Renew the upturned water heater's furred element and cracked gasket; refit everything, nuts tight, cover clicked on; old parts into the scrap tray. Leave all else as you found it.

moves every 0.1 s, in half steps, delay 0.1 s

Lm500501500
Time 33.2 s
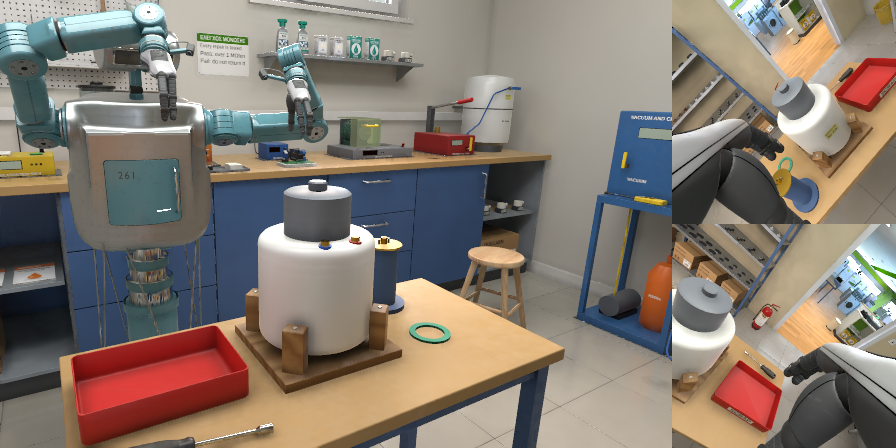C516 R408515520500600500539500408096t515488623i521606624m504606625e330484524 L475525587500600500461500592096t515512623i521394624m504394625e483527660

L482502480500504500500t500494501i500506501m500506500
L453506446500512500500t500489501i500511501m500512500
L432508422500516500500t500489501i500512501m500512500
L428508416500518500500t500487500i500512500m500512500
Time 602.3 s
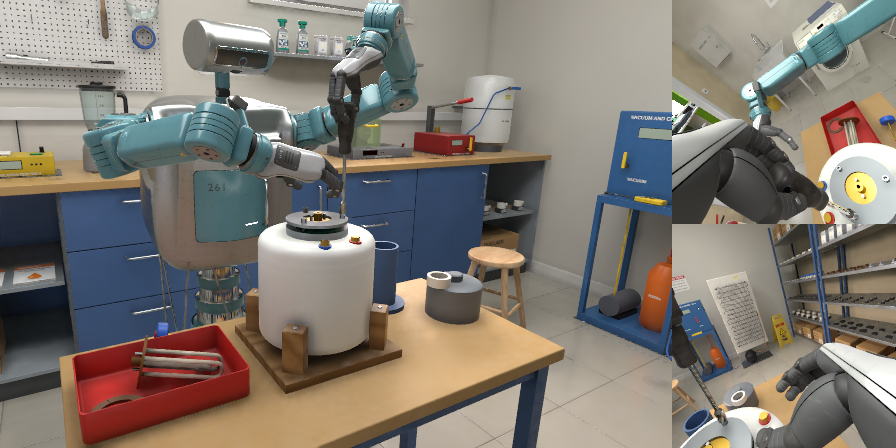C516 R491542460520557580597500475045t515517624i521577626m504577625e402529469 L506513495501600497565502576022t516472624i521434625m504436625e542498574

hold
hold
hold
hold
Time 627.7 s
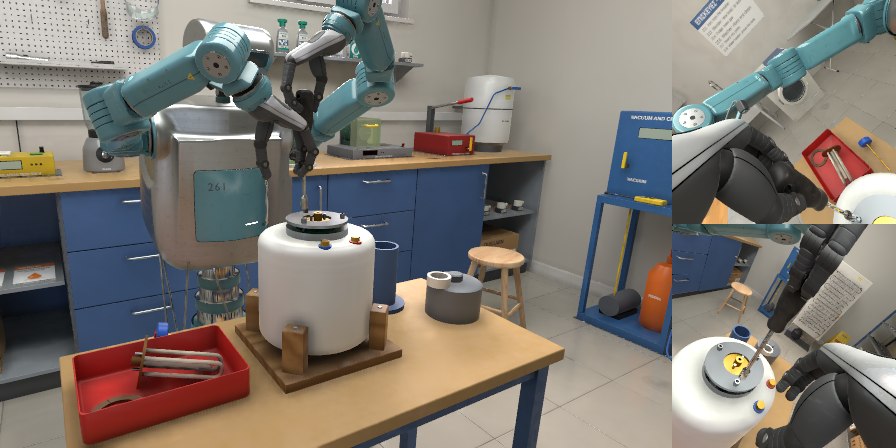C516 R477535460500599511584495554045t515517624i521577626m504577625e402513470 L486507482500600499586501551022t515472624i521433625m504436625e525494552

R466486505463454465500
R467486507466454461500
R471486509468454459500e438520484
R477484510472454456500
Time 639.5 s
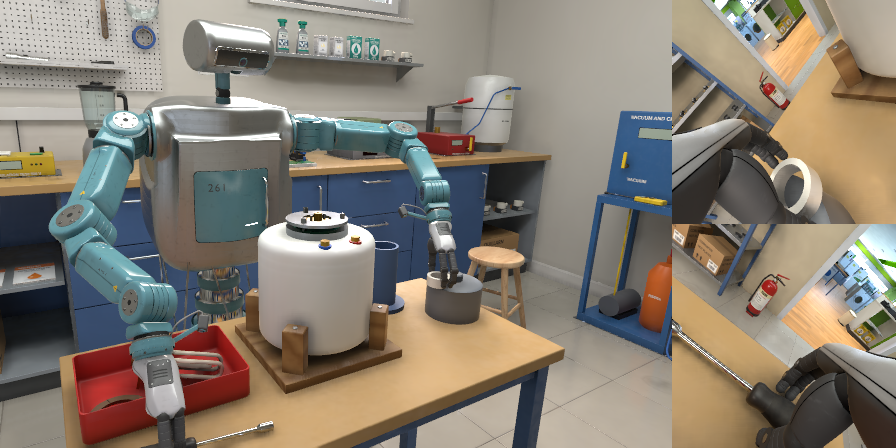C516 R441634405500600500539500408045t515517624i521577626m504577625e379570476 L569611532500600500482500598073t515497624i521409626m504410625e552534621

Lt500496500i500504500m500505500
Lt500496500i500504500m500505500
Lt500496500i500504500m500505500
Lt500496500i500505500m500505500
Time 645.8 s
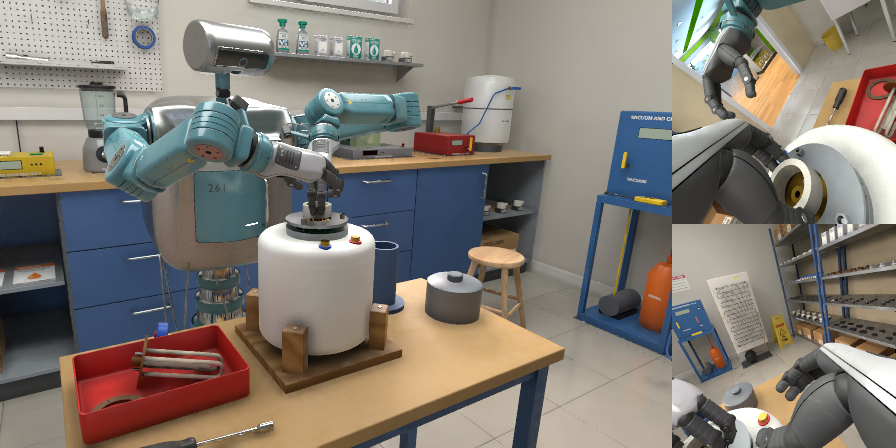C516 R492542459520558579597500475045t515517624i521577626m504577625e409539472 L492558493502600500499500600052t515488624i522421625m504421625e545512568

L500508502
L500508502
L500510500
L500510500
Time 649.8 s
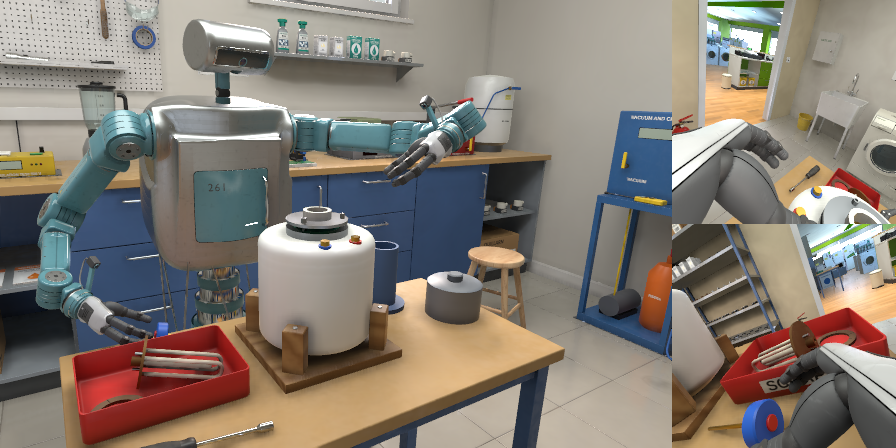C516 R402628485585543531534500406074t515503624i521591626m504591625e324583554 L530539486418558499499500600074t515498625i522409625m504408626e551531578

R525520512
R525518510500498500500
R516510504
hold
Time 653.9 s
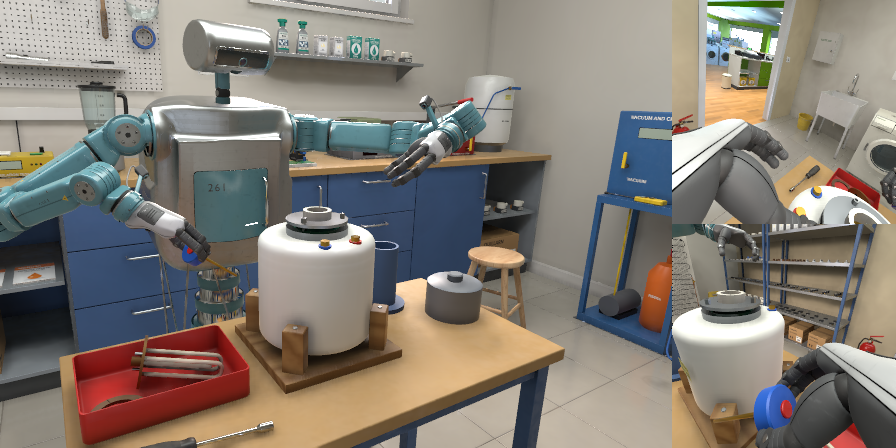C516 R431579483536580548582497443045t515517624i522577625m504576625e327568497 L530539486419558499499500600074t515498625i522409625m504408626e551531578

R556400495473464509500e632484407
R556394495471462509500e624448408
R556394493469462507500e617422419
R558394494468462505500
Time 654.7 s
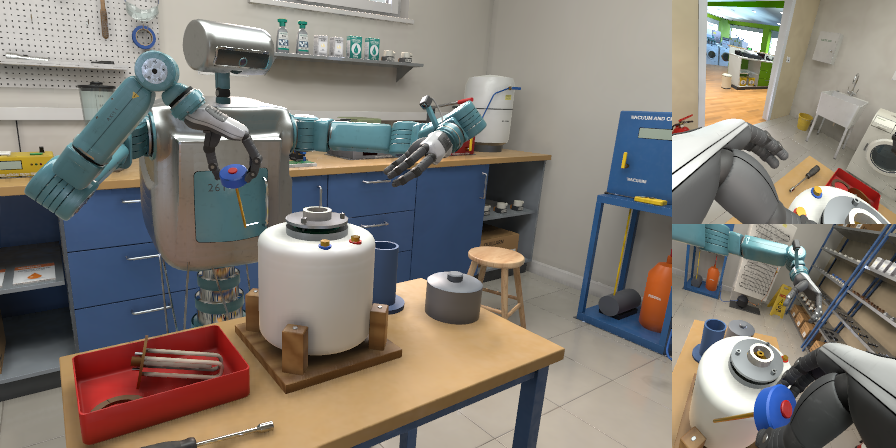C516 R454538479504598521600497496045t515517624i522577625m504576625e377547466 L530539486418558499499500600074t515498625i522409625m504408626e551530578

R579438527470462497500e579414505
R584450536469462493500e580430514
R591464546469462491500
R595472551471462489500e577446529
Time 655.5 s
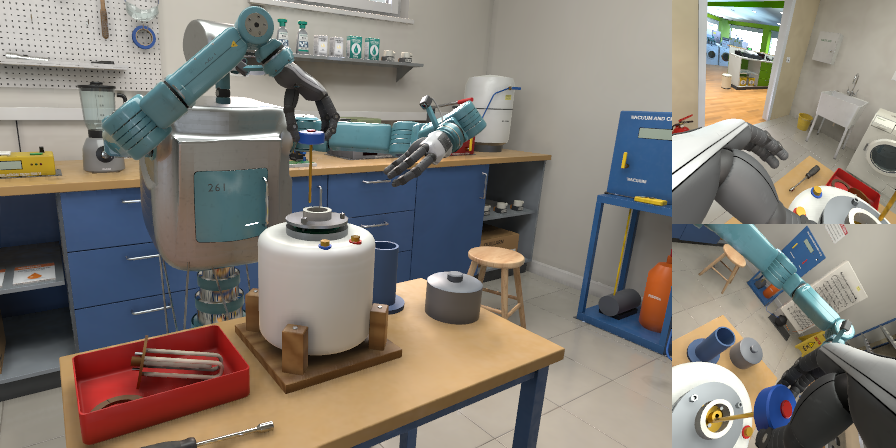C516 R490522494512597481588499548045t515517624i522577625m504576625e410520473 L530539487418558499499500600074t515498625i522409625m504408626e551531578

R508522503498496498500
hold
hold
hold
R500502498
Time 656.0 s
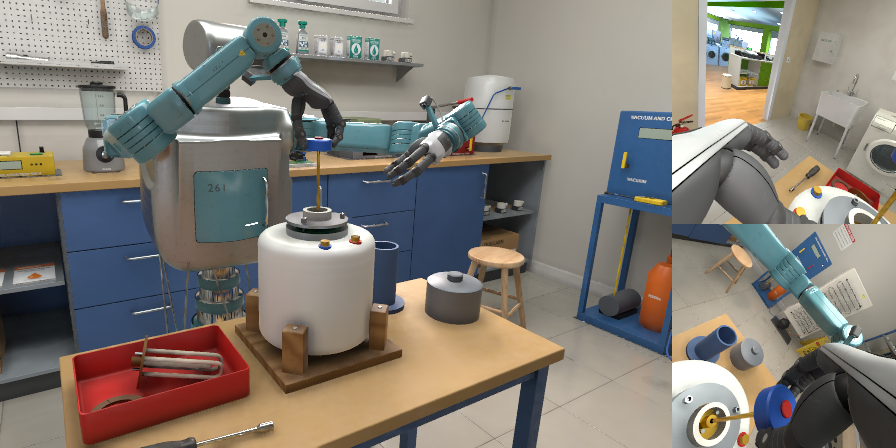C516 R492526495514597479586499551045t515517624i522577625m504576625e412521473 L530539487418558499499501600074t515498625i522409625m504408626e551531578

hold
R500502500
R500502500
R500508500
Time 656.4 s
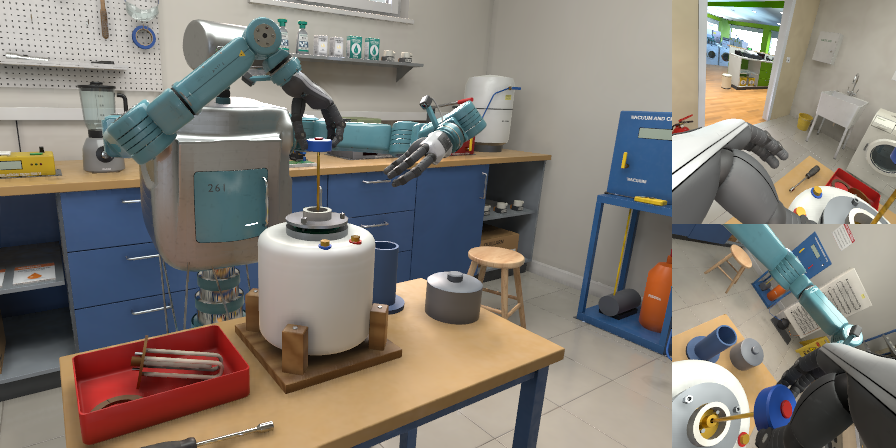C516 R492526495514597479586499551045t515517624i522577625m504576625e412522473 L530539486418558499499500600074t515498625i522409625m504408626e551531578

R500512500
R500514500
R500514500
R500512502
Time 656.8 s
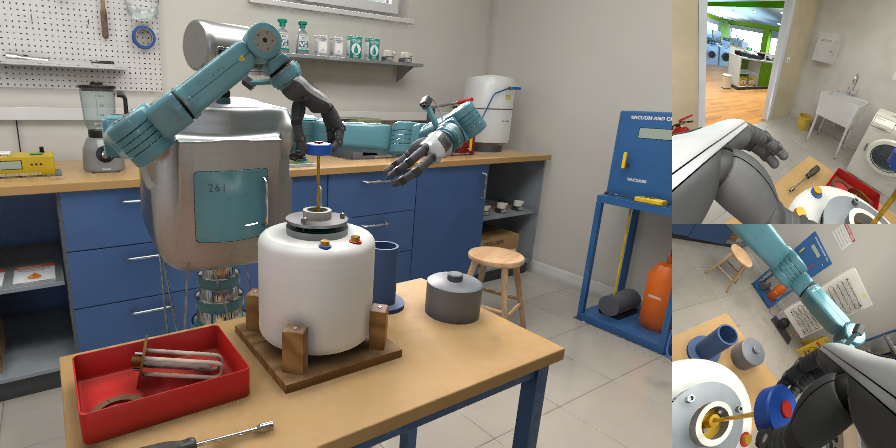C516 R492528495514597480586498551045t515517624i522577625m504576625e412523473 L530539486418558499499500600074t515498625i522409625m504408626e551531578

hold
hold
R502522500t503525494i498484496m501491498
R502540500498500502500t504538488i498475493m501486496
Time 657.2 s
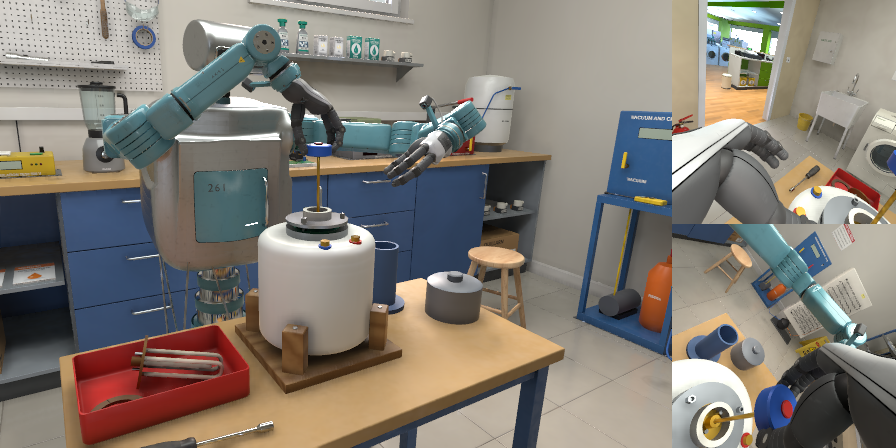C516 R492529495514597479586498551045t515517624i522577625m504576625e411524473 L530539487418558499499500600074t515498625i522409625m504408626e551531578

R502556500t505541486i499473493m501485496
R502568500
R502574498t506541486
R502578498
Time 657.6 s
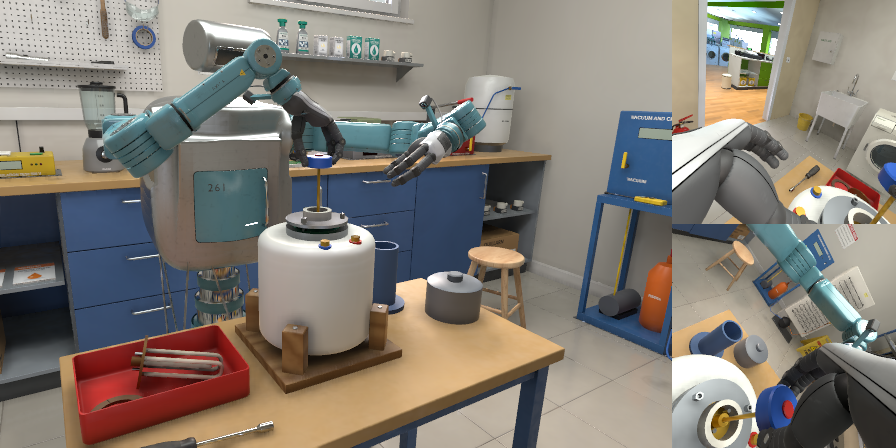C516 R492536495514597478586499551044t514517624i521576625m504576625e410529472 L530539487419558499499501600074t515498625i522409625m504408626e551531578

R502580498
R502580498
R502570498
R500556498
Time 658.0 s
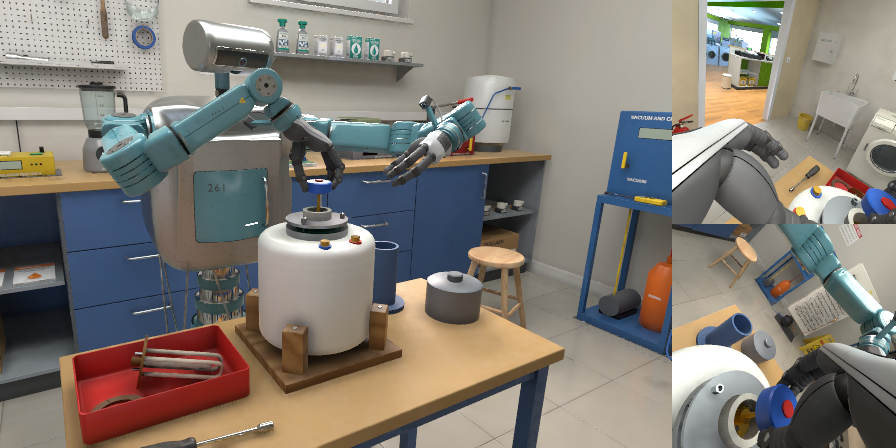C516 R492550495514597478586499551044t514517624i522576625m504577625e408538471 L530539487419558499499501600074t515498625i522409625m504408626e551531578

R500546500
R502538500
R502536498t507541486
R502532498
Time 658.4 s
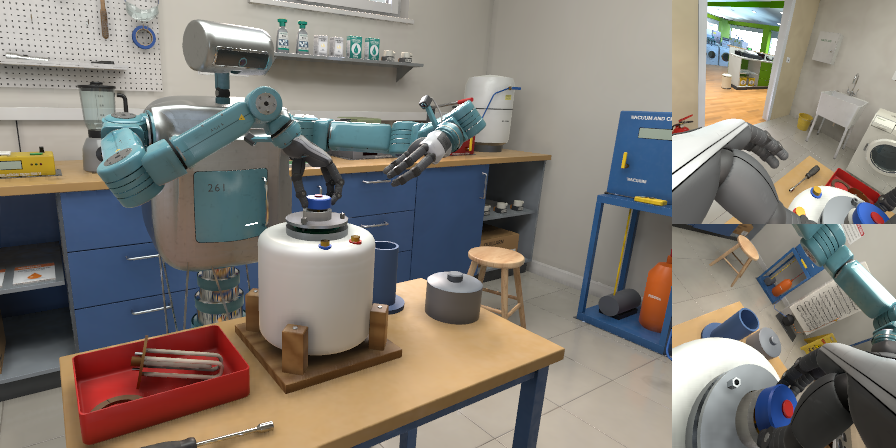C516 R492557495514597478586499551044t514517624i522576625m505576625e406542471 L530539487419558499499501600074t515498625i522409625m504408626e551531578

R502528498t505541486m500485496
R502528498
hold
R502528498
hold
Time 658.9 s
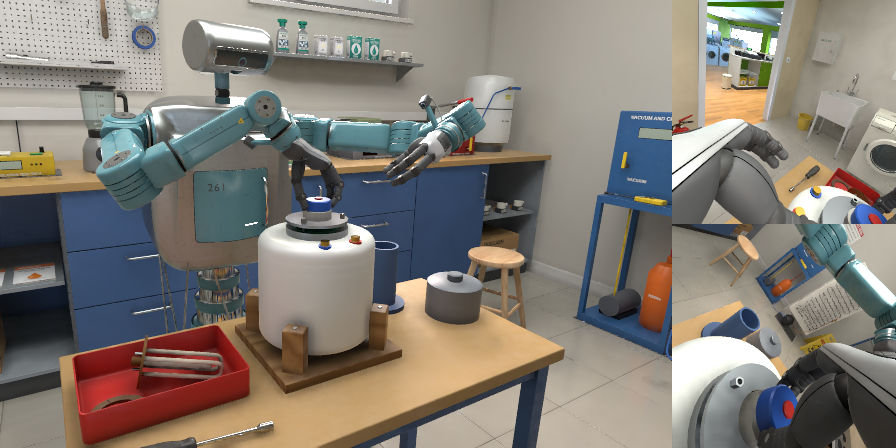C516 R492558495515596478586498551044t513517624i521576625m504576625e406543471 L530539487419558499499501600074t515498625i522409625m504408626e551531578

hold
R502518498
R502510498
R502502498
R502494498
hold
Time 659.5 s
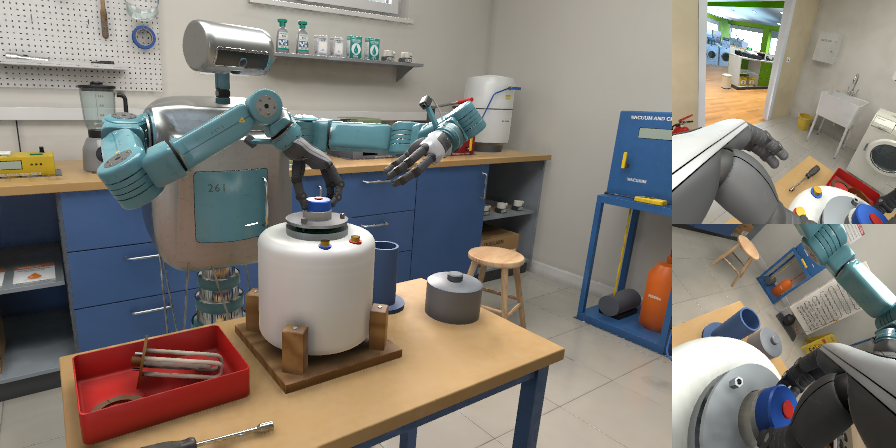C516 R492557495514597479586499551044t514517624i522576625m504576625e406543471 L530539487418558499499500600074t515498625i522409625m504408626e551531578

hold
R500496500
hold
hold
R500498500 L523530526501500488500t500496500i499505500m500505500
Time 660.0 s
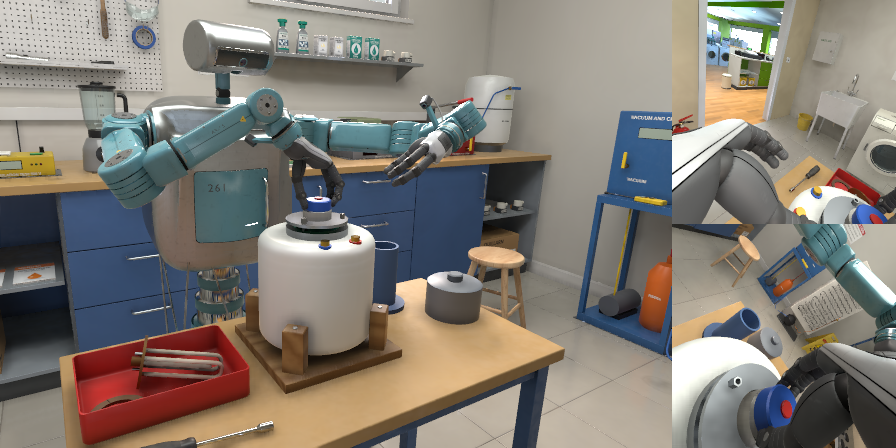C516 R492557495513597479586500551044t515517624i522576625m504576625e407542471 L530539486418558499499501600074t515498625i522409625m504408626e551531578

R500500500t502532491i499479495m500489497 L547560554502500474500
Rt500511498i499493499m500496499 L559574569501500466500t500496500
Rt500499500i500501500m500501500 L559574567501500466500t500496500i500504500m500505500
Rt500499500i500501500 L556572565503500466500t500496500e506502564
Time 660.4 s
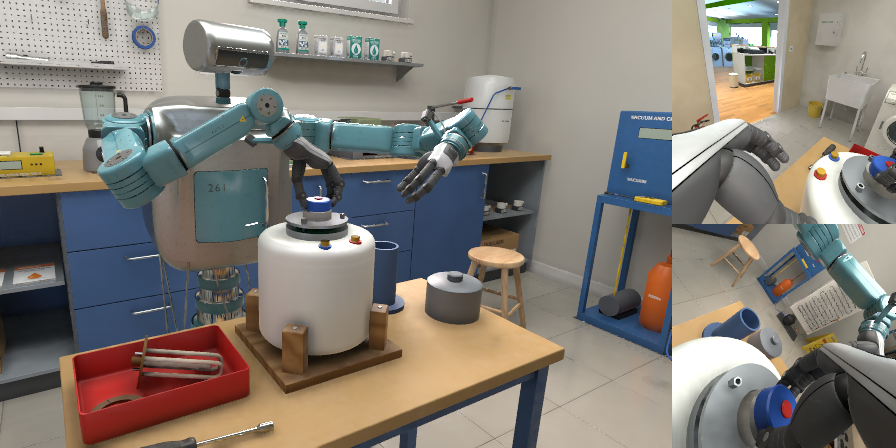C516 R492557495513597479586499551045t515516624i522577625m504576625e406542471 L540551497431572499499501600066t515494625i521414625m504413626e553532587

Rt500499500i500502500m500502500 L556572565503500466500e504500562
Rt500499500i500502500m500502500 L555574567501500466500i500502500e502504562
Rt500494500i500505500m500506500 L557576567501500466500t500490499i500508499m500504499
Rt500489500i500510500m500510500 L556574565503500466500t500498500i500502500m500501500
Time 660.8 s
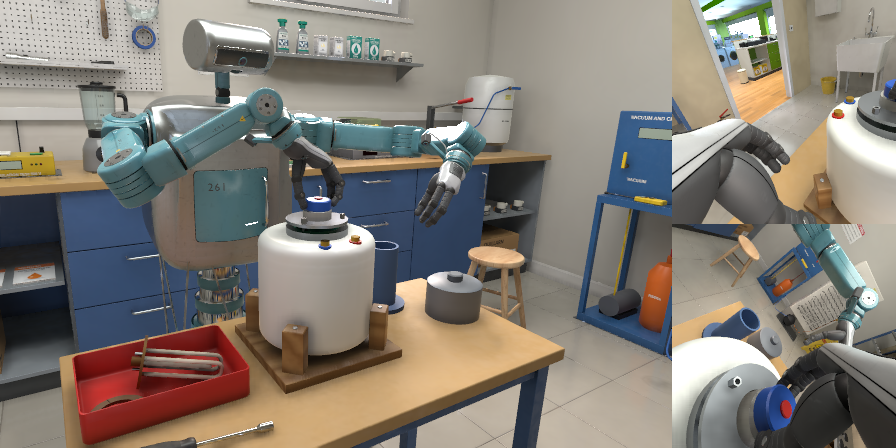C516 R492557495513597479586499551050t515514624i522580625m504579625e406542472 L553568511451587499499501600059t516491625i521417625m504416626e555533600

R500496500t500488500i499512500m500512500 L554574565503500466500i500499500m500499500
R500462500t500493500i499507500m500507500 L554574565501500466500t500504500m500498500
R499430494504504502500 L556574565501500466500
R493438471521518506500 L557574567503500466500t500501500
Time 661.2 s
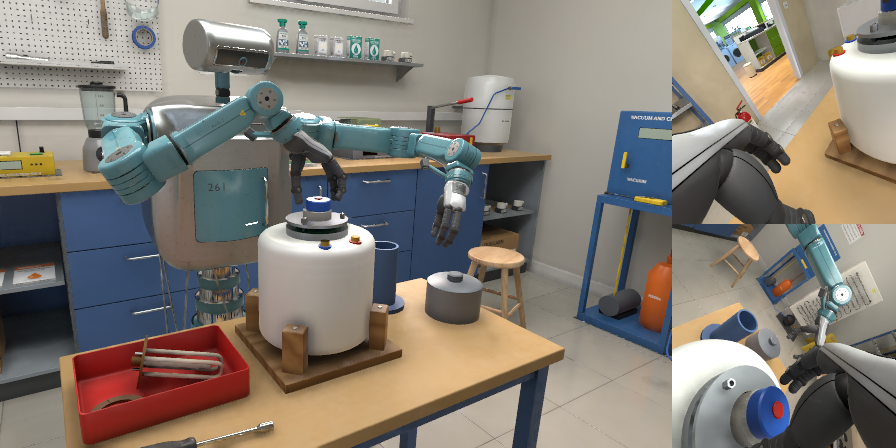C516 R492552495513597479586499551072t515503624i521591626m504590625e407540472 L566584524474597499499501600057t515489624i521418625m504417625e553535613

R487466443541536512500 L554576565503500468500
R483482427552544515500t500501500 L548576556501500472500
R483486425554546515500 L538572545500500476500
R481486427553546513500 L523546526501500486500
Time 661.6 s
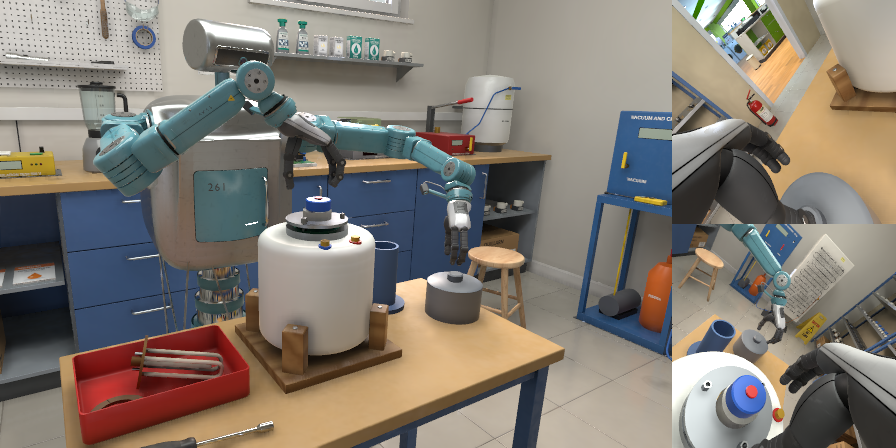C516 R489544484503600507596495527072t515503624i521590626m504590625e406536470 L578600537496600500499500600058t515490624i521417625m504417625e551536622

R479486428555546509500 L507518509501500494500
R477486426555544503500
R477488426554544499500
R477488430554544493500
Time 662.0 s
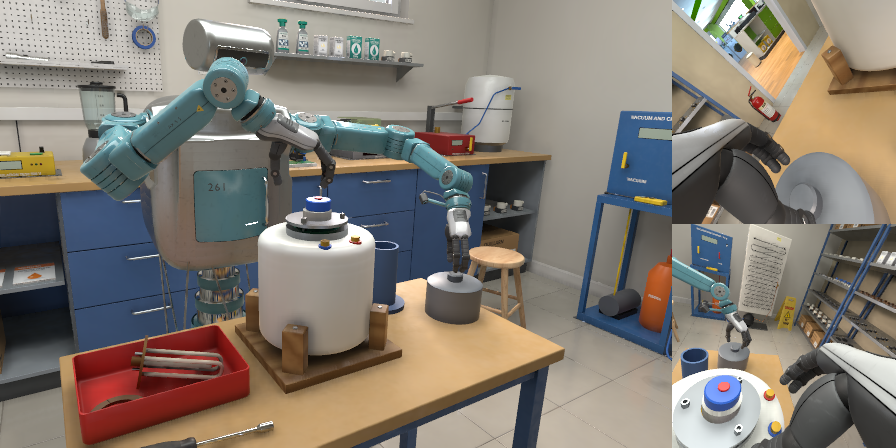C516 R484541471508589544600495492072t515503624i521590626m504590625e401538469 L580604539501600500499500600057t515489624i521417625m504417625e551536624

R475490430553546491500e451530489
R473490430553546489500e447532491
R476490436551542489500
R484494461531526491500
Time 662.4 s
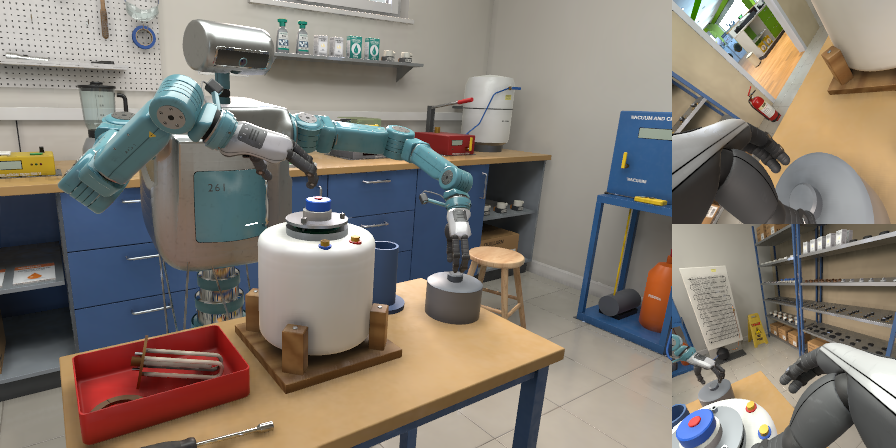C516 R480537457533565569591498458072t515503624i521590626m504590625e391544467 L580604539500600500499500600057t515489624i521417625m504417625e551536624

R495498486512510497500
hold
hold
hold
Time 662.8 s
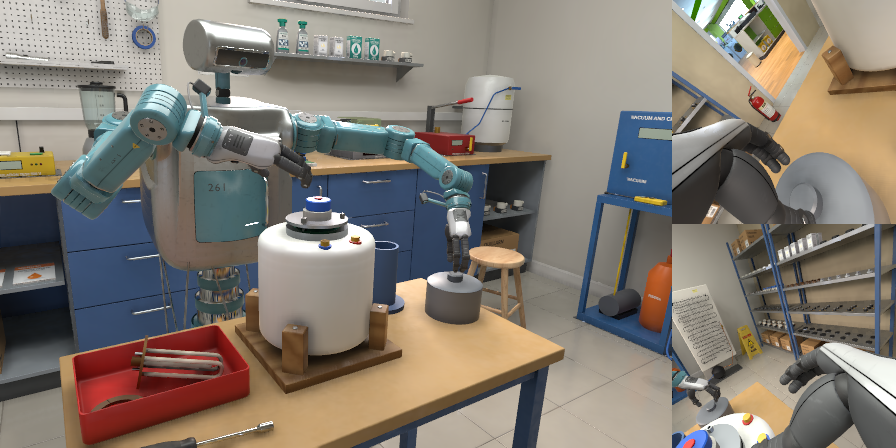C516 R479536454540557572587500451072t515503624i521590626m504590625e388547467 L580604539500600500499500600057t515489624i521417625m504417625e551536624

hold
hold
R502500502
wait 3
L509522505
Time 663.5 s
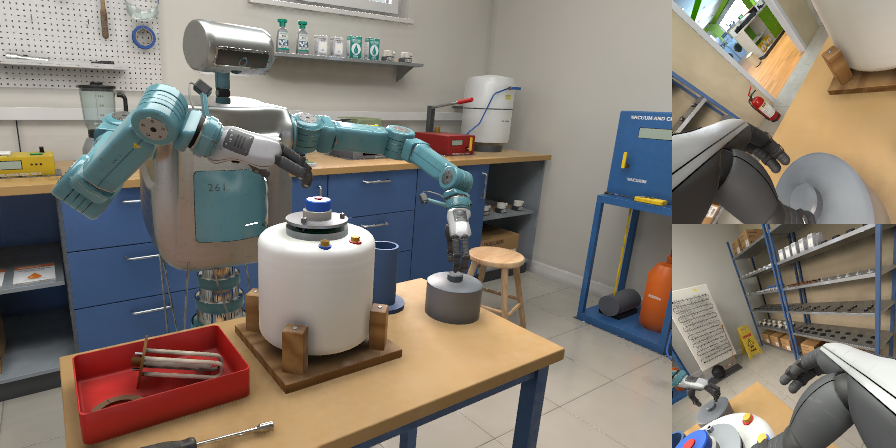C516 R479536454540557572587500451072t515503624i521590626m504590625e388547467 L580604539500600500499500600057t515489624i521417625m504417625e551536624

L515544509
L511554507
L504546502
L498528500
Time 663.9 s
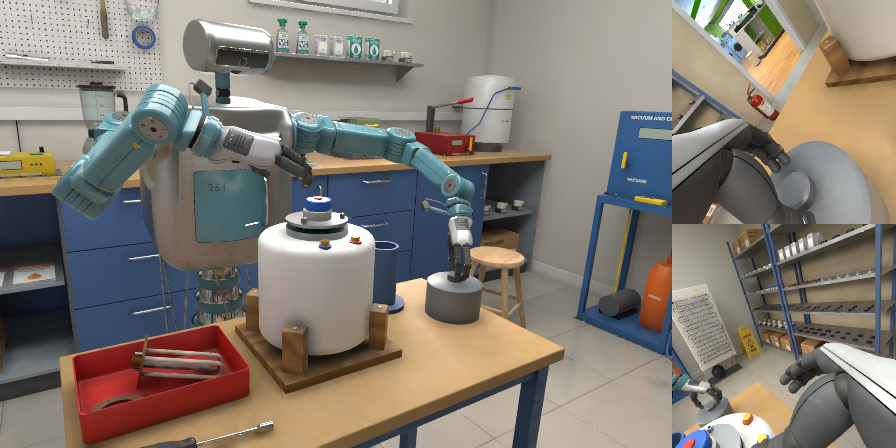C516 R479536454540557572587500451072t515503624i521590626m504590625e388547467 L582611540500600500499500600057t515489624i521417625m504417625e551539622

hold
Lt500495500i500505500m500505500
R502502500
hold
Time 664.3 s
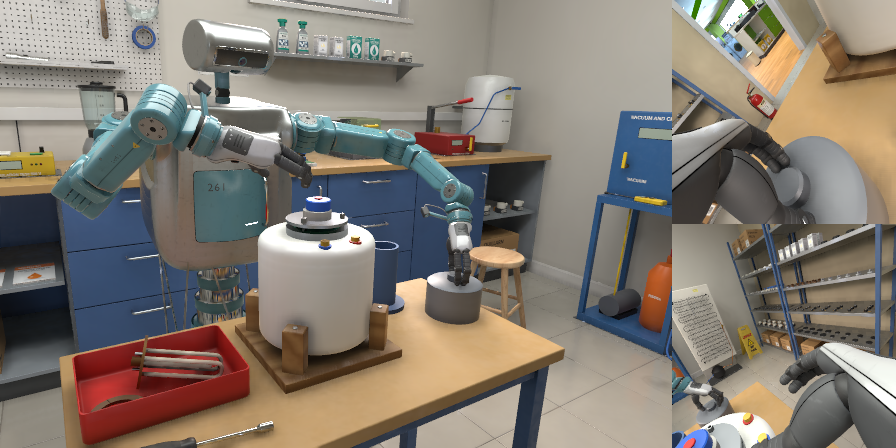C516 R479536454540557572587500451072t515503624i521590626m504590625e388547467 L582613540501600500499500600058t515490624i521418625m504417625e551540621

Li500505500m500505500
Lt500495500m500505500
Lt500499500
Li500505500m500505500
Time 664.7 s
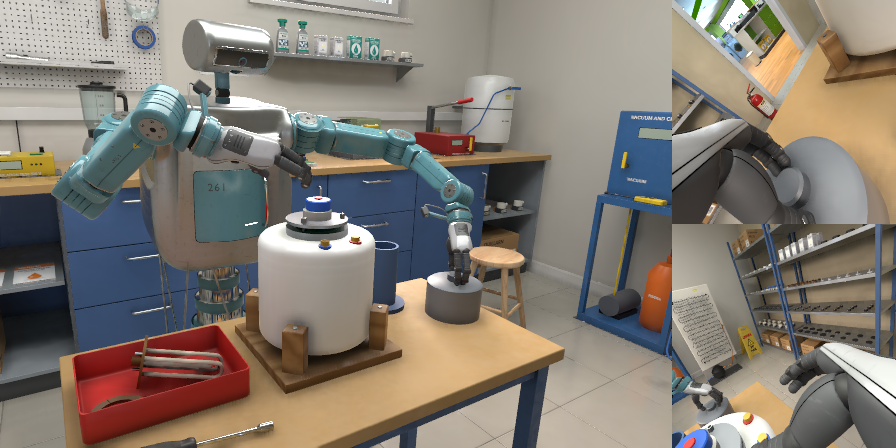C516 R479536454540557572587500451072t515503624i521590626m504590625e388547467 L582613540501600500499500600053t515489624i521419625m504424625e551540621

Lm500504500
Lm500504500
Lt500499500i501500500m500504500
Lm500504500
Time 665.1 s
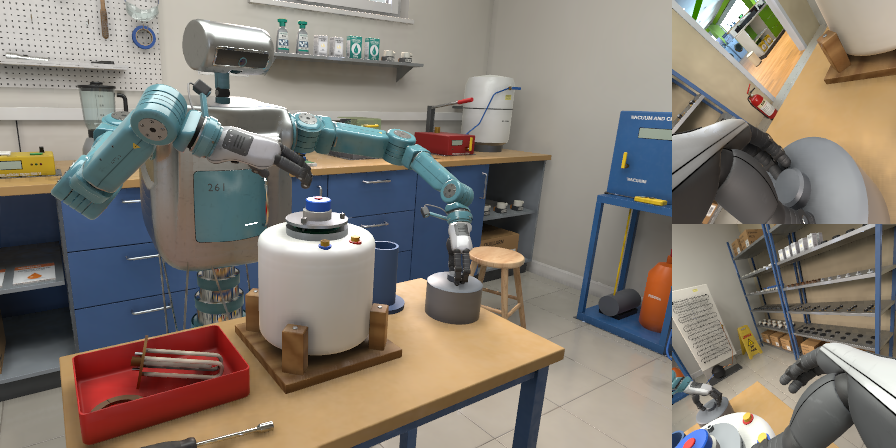C516 R479536454540557572587500451072t515503624i521590626m504590625e388547467 L582613539501600499498501600050t515490624i521420625m504429625e551540621

Lm500504500
L498512504m500505500
Lt500492500i500504500m500501500
Lt501479497i500512498m500505498
Lt502467493i499520496m500509496
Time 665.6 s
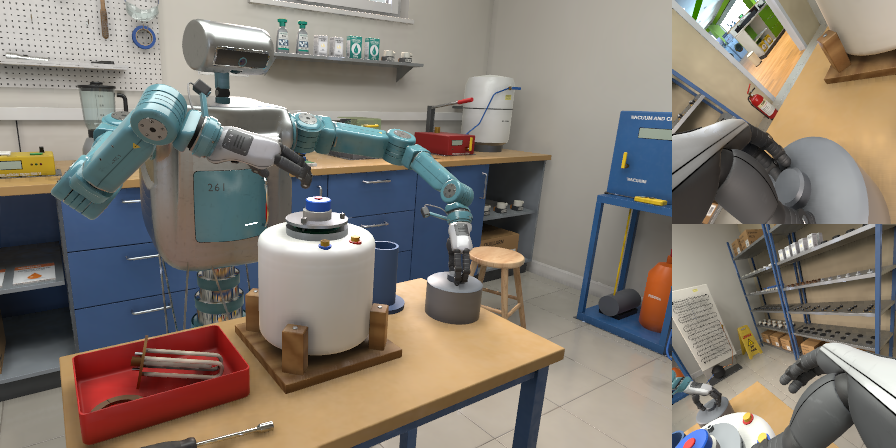C516 R479536454540557572587500451072t515503624i521590626m504590625e388547467 L582613539501600499498501600048t515489624i521420625m504432625e551540621

L498498504t502466492i499520496
L498474502t502470492i499516497m501515496
L500462500i500516496
L500474500t502471491i500517495m501517495
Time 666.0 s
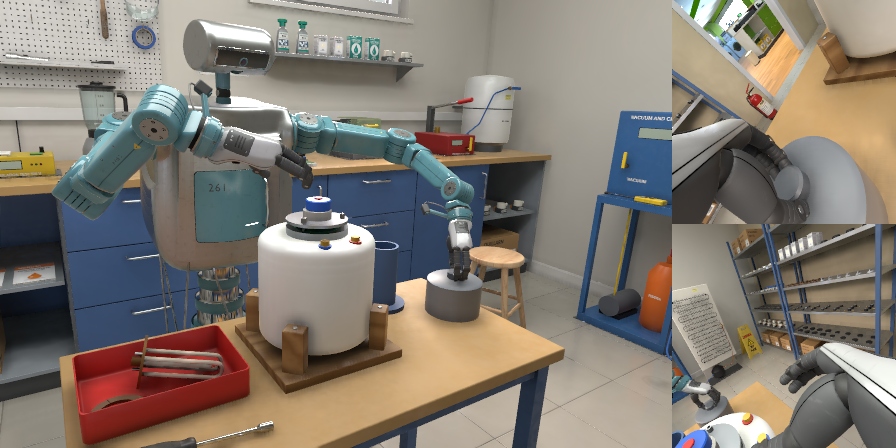C516 R479537454540557572587500451072t515503624i521590626m504590625e388547467 L582610540500600500499500600032t516478624i521430625m504433625e551539622

L500490500
hold
hold
L475464486
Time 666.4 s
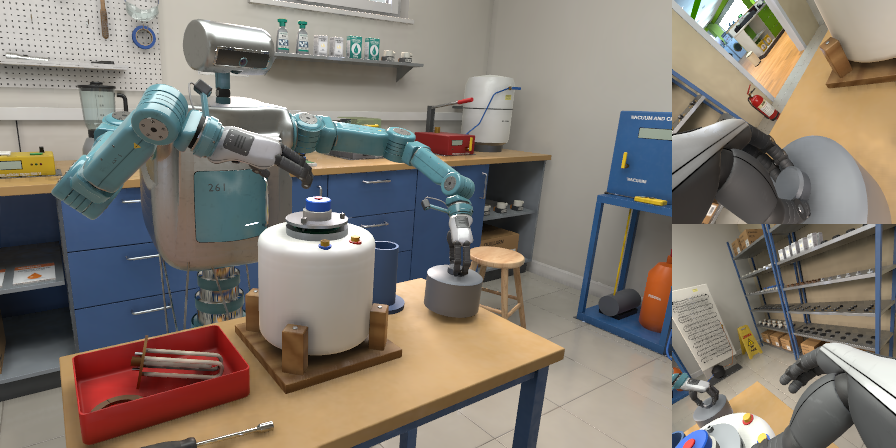C516 R479536454540557572587500451072t515503624i521590626m504590625e388547467 L582608540500600500499500600031t516479624i522431624m503434626e551538623

L451430473
L439414468
L439414468
L439416468
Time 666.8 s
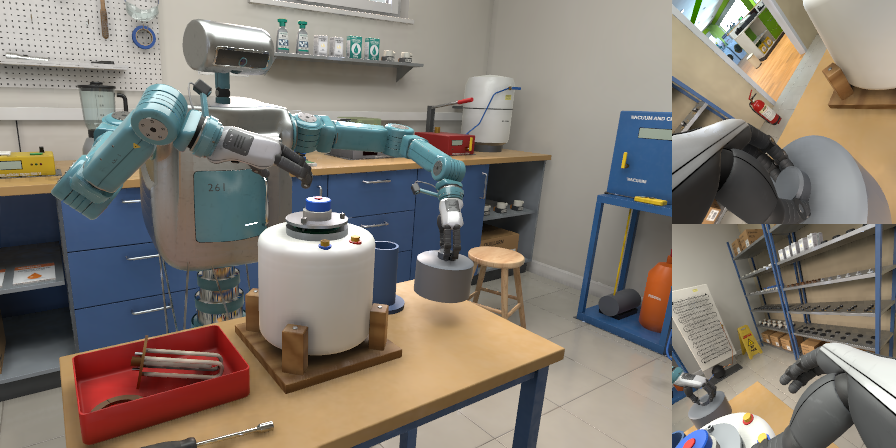C516 R479536454540557572587500451072t515503624i521590626m504590625e388547467 L572595535501600500499500600031t516479624i522431624m503434626e550535625

L438416466e504482496
L438414466
L438414466500500500500
L439416468
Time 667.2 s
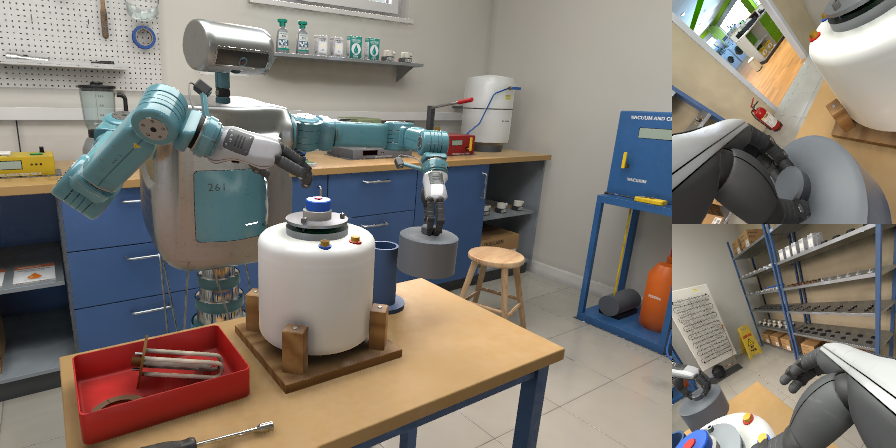C516 R479536454540557572587500451072t515503624i521590626m504590625e388547467 L559577528501600500499500600031t516479624i522431624m503434626e551531624

L439416468
L439416468
L438416466498502498500
L438414466e511476443
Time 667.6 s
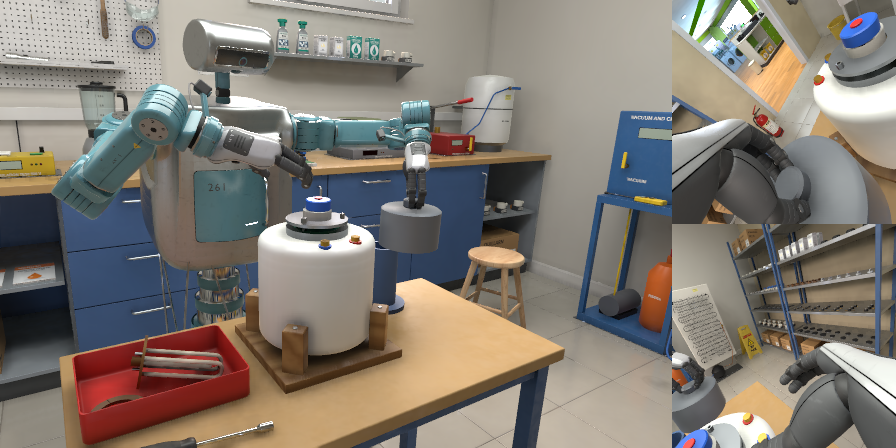C516 R479536454540557572587500451072t515503624i521590626m504590625e388547467 L546559522501600500499500600031t516479624i522431624m503434626e553529616

L439414468500500500500e508470439
L441416467e504462435
L440414466500500500500e499458430
L439416468
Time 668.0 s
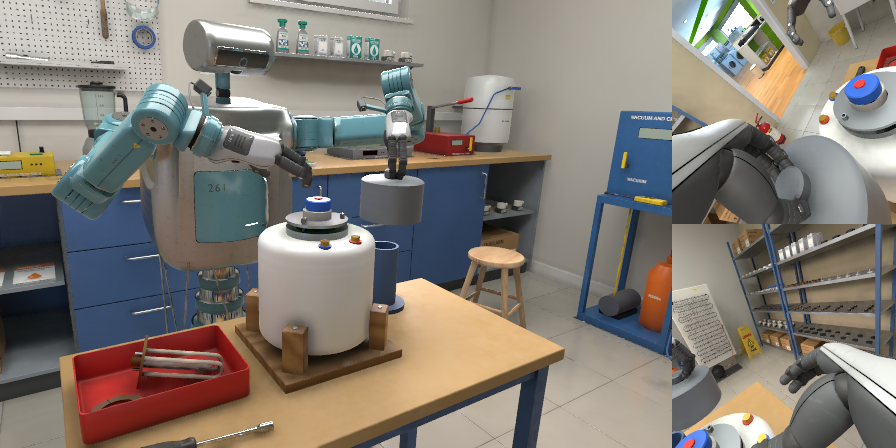C516 R479536454540557572587500451072t515503624i521590626m504590625e388547467 L533541515502600500499500600031t516479624i522431624m503434626e554523604

L438418466
L436428464
L432440462
L426460459
